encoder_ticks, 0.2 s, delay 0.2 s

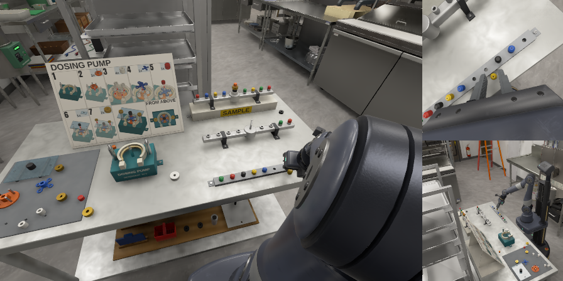R joints 46 2 118 21 35 141, 342 -227 44, 46 -17 -87, -37 -93 -1, 28. Torso joints 372. Base. Camera 20 134 543, 71 -17 -69, -23 -97 0
2574,2075,3386,2290,2448,3650,28,372,0,0,2048

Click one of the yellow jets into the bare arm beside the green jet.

2571,2104,3403,2315,2403,3621,28,372,0,0,2048
